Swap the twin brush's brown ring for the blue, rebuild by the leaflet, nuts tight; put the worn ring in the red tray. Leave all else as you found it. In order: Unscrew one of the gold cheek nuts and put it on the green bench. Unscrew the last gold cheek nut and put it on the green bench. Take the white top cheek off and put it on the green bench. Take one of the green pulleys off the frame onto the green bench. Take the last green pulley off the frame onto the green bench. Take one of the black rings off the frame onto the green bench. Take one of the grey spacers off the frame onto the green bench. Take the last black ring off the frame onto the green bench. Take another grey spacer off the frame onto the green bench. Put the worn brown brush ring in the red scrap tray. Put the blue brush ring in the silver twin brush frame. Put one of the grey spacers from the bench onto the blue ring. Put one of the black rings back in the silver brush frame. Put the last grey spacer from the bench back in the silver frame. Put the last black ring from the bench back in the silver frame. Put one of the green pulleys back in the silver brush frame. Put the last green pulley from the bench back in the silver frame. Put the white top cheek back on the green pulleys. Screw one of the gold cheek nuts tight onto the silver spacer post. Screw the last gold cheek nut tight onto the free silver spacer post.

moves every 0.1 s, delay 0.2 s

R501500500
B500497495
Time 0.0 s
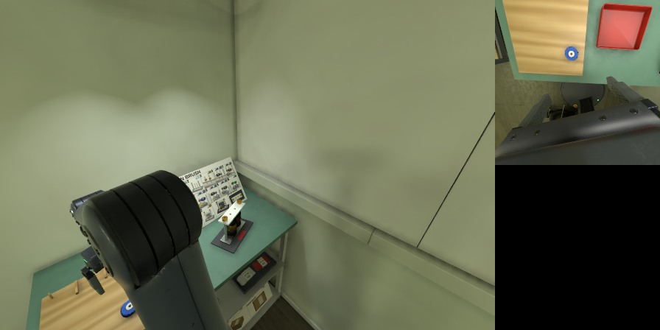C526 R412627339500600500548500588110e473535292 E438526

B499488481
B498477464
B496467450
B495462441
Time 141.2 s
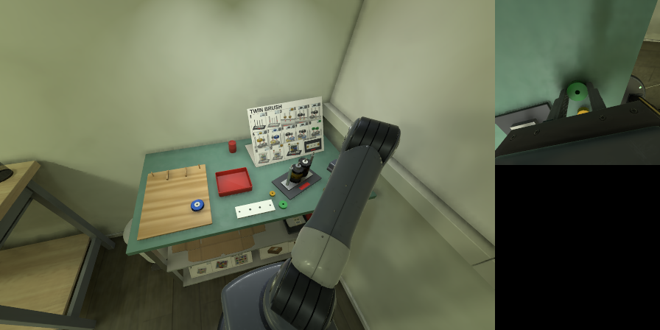C546 R605680388500600500557500418037e569568333 E484546

R500499500
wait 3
R499499499500500500515
hold
hold
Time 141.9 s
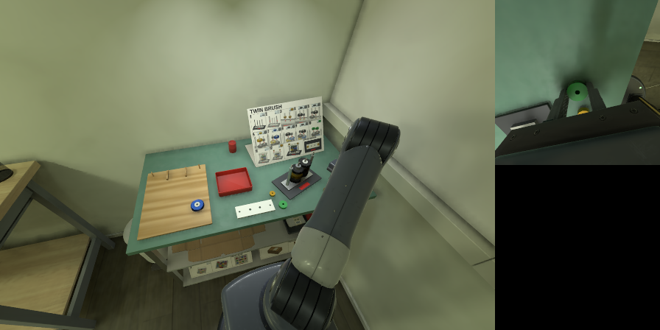C546 R605680388500600500557500418040e569568334 E484546

hold
R500500499
hold
hold
hold
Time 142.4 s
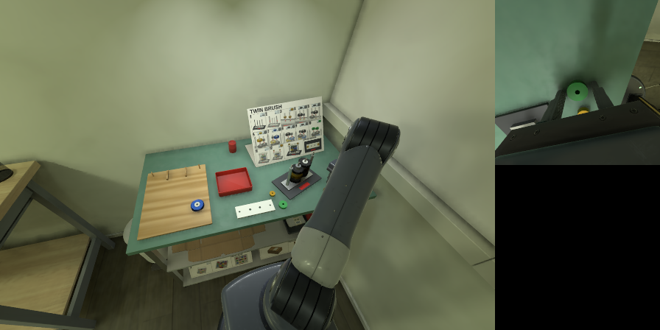C546 R605680388500600500557500418052e569568334 E484546

hold
hold
R499499499
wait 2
R499493499
R499485499
R500471499
R500458500
R500447500
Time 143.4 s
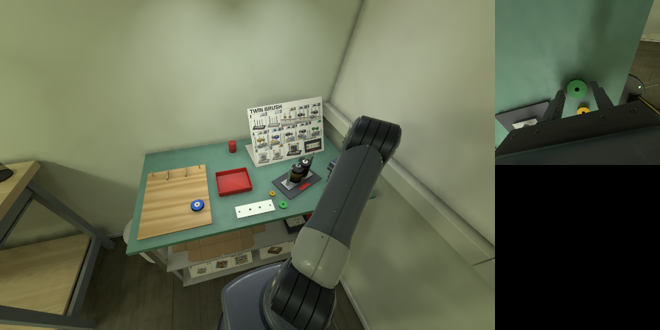C546 R604676387500600500557500418052e567564331 E484546

R499440500500500500524
R498439500
R494443501
R481456505
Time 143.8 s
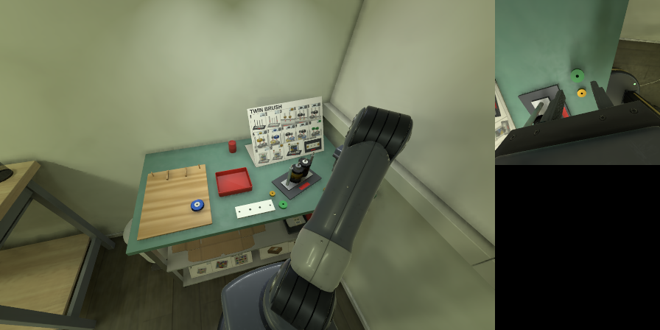C546 R604651388500600500557500418052e562554324 E484546

R467471510
R453485515
R445495517
R445499517
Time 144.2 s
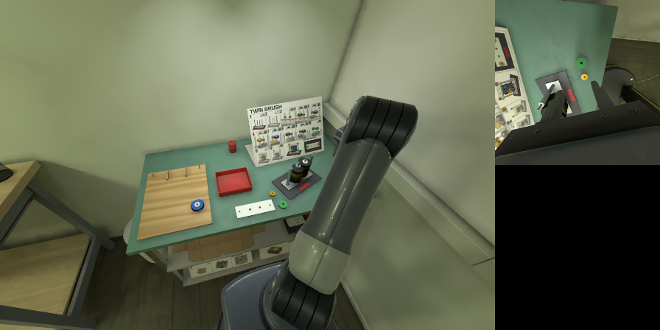C546 R595633391500600500558500418063e555547321 E484546

R452501515
R462505511
R474509507
R486510504
